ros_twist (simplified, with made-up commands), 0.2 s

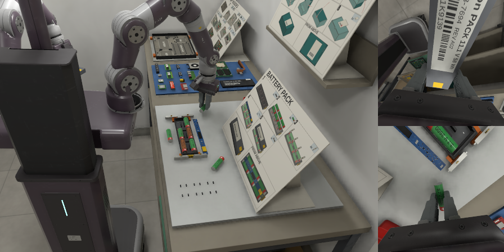R 225 -486 56, 0 0 -100, 48 88 0, 17. L 472 132 87, -15 -31 -94, 90 -43 0, 59. Base. Camera -861 -362 781, 79 -4 -61, -3 -100 4

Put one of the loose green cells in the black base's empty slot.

right_twist: {linear: {x: 0.002, y: 0.001, z: 0.006}, angular: {x: 0.00, y: 0.00, z: 0.00}}
right_gripper: {position: 0.012}
left_twist: {linear: {x: 0.000, y: 0.000, z: 0.000}, angular: {x: 0.00, y: 0.00, z: 0.00}}
left_gripper: {position: 0.049}
cmd_vel: {linear: {x: 0.000, y: 0.000}, angular: {z: 0.00}}
